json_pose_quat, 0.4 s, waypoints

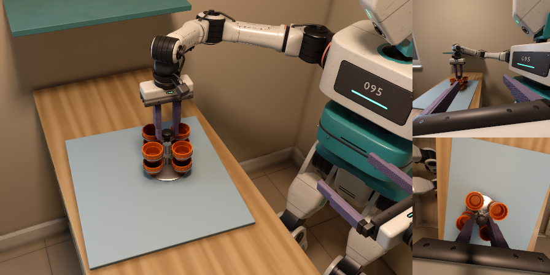R 500 -370 136, 0 0 -100, 93 -36 0, 37. L 402 105 283, -25 -97 -7, -96 24 14, 128. Camera 1064 322 901, -54 -52 -66, -72 69 5
{"right": {"position": [0.500, -0.370, 0.136], "rotation": [0.000, -0.825, -0.566, -0.001], "gripper": 0.037}, "left": {"position": [0.402, 0.105, 0.283], "rotation": [0.566, 0.487, -0.545, 0.381], "gripper": 0.128}}

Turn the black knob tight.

{"right": {"position": [0.500, -0.370, 0.135], "rotation": [0.000, -0.527, -0.850, -0.001]}, "left": {"rotation": [0.566, 0.488, -0.545, 0.381]}}
